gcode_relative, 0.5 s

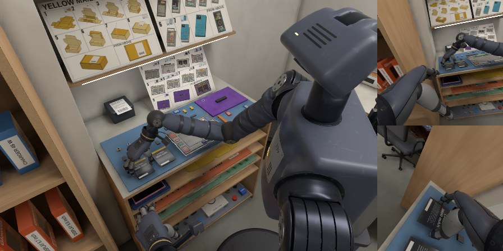R 587 -118 23, 0 1 -100, 66 75 1, 72, tips 15 3 125, 24 90 125, 7 90 125, -10 40 63, -21 39 57. L 391 145 145, -4 -56 -83, -84 46 -27, 96, tips 15 12 123, 21 -106 124, 4 -106 125, -13 -107 122, -28 -104 102. Camera 219 468 817, 20 -73 -66, -97 -23 -4

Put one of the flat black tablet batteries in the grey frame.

T1 G91 G1 X0.2 Y0.2 Z7.7 A0.0 B0.0 C0.0 S57.5
T1 M100 (thumb) 1.0 0.8 -0.5
T1 M100 (index) -0.8 1.0 -0.1
T1 M100 (ring) 0.2 0.9 -3.9
T1 M100 (little) -0.6 0.8 -3.3
